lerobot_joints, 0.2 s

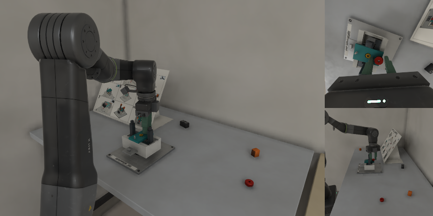R joints -15 22 81 0 77 -86, 518 52 893, 0 0 -100, 98 18 0, 32. Torso joints 248. Base. Camera -154 -327 1284, 84 39 -37, 42 -91 0
{"j1.pos": -14.6, "j2.pos": 22.1, "j3.pos": 80.7, "j4.pos": 0.0, "j5.pos": 77.2, "j6.pos": -85.6, "grip.pos": 29, "t1.pos": 248.4, "forward.pos": 0.0, "left.pos": 0.0, "turn_left.pos": 0.0}

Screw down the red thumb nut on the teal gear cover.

{"j1.pos": -14.5, "j2.pos": 21.8, "j3.pos": 81.1, "j4.pos": 0.1, "j5.pos": 76.6, "j6.pos": -112.6, "grip.pos": 29, "t1.pos": 248.4, "forward.pos": 0.0, "left.pos": 0.0, "turn_left.pos": 0.0}
